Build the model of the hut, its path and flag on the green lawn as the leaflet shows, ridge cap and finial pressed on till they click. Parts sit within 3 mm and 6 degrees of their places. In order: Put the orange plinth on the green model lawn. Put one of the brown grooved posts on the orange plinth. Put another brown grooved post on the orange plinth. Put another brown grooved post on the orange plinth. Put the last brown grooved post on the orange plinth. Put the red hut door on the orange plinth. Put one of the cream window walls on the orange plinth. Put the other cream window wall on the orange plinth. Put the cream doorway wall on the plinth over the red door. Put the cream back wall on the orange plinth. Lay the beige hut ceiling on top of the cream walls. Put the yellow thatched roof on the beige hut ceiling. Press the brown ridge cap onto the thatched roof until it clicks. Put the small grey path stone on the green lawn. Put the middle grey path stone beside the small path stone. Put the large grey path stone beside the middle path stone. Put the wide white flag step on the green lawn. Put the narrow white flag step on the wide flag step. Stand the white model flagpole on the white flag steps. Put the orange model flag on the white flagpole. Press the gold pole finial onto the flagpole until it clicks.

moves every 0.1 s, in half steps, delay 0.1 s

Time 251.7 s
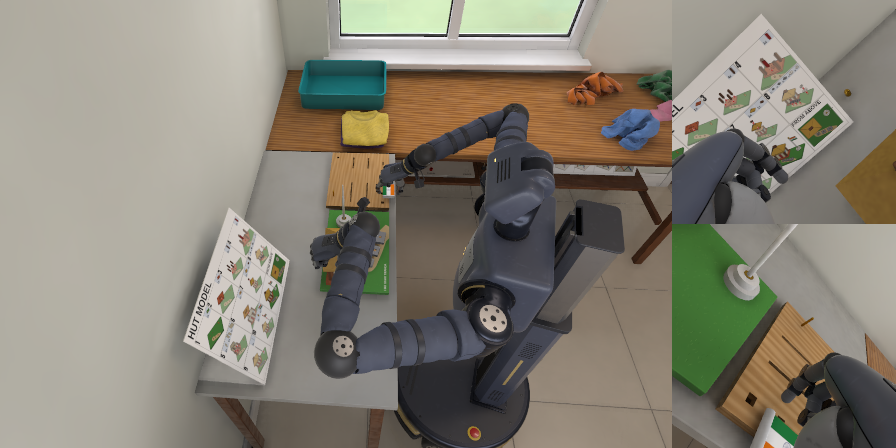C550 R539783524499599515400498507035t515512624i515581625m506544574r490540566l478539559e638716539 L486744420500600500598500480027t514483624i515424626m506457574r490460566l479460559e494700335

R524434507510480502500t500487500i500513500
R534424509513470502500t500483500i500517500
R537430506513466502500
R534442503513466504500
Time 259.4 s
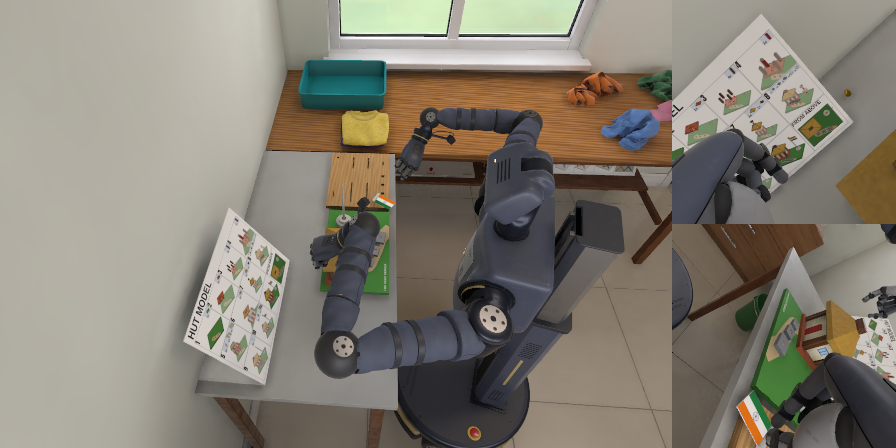C550 R551768528459591502479493403000t515535625i517554626m506544574r490540566l479539560e649720535 L486744420500600500598500480027t514483624i515424626m506457574r490460566l479460559e494700335

R468512495496508479500t500479499i499524499
R462514495495508474500
R462514495493510473500t500493500
R465514495495510472500i500502500
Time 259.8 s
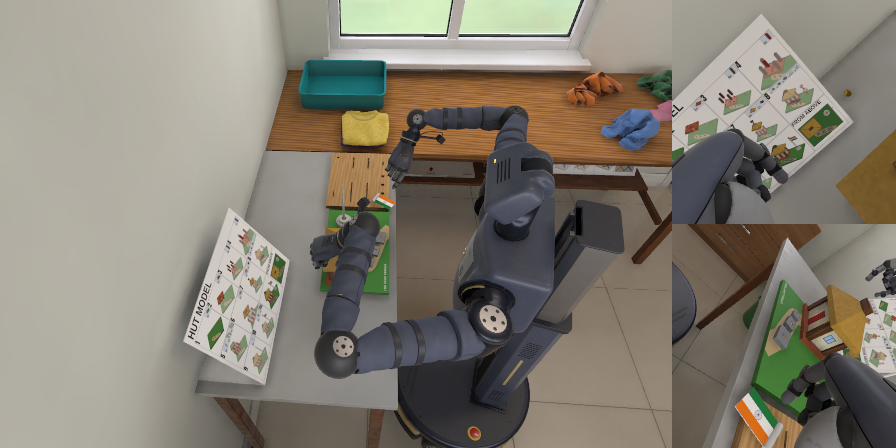C550 R544771527475597501472494404035t515513624i515581625m506544574r490540566l479539560e638718539 L485744420500600500598500480027t514483624i515424626m506457574r490460566l479460559e494700335

R468514495495510472500
R468512495492510472500
R466512497492512472500
R467514498492510472500
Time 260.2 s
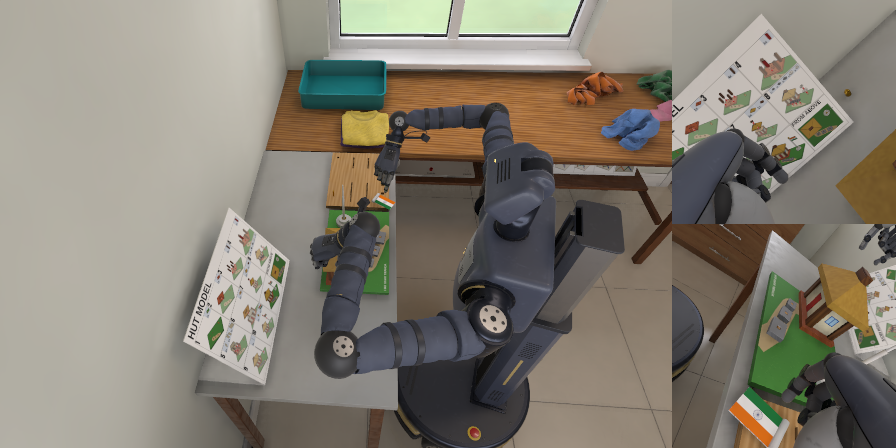C550 R538774526497600496463495407037t515511625i515583625m506544574r490540566l479539560e624718543 L486744420500600500598500480027t514483624i515424626m506457574r490460566l479460559e494700335

R470516498490510473500
R472516497490510473500
R472516497490510473500
R472516497489510474500e438500496
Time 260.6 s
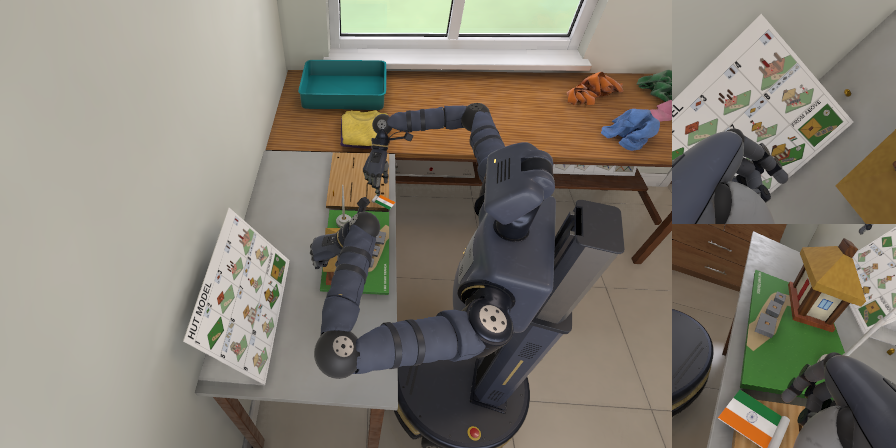C550 R531778525521597487454498411037t515511625i515582625m506544574r490540566l479539560e605718544 L486744420500600500598500480027t514483624i515424626m506457574r490460566l479460559e494700335

R476514498489510474500
R480514500489510474500
R487514501489510477500
R493512501490508481500
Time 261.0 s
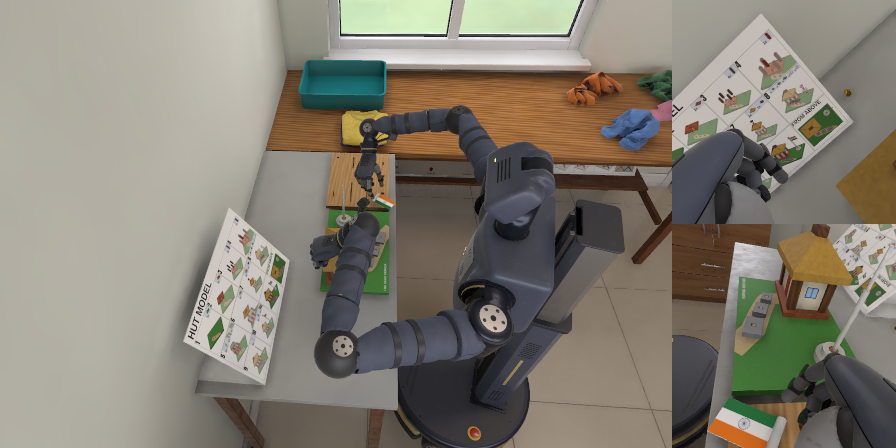C550 R527781524537590476447499415037t515511625i515582625m506544574r490540566l479539560e593720543 L485744420500600500598500480027t514483624i515424626m506457574r490460566l479460559e494700335

R497512500494504489500
R500512500497502494500
R500508500
R500502500
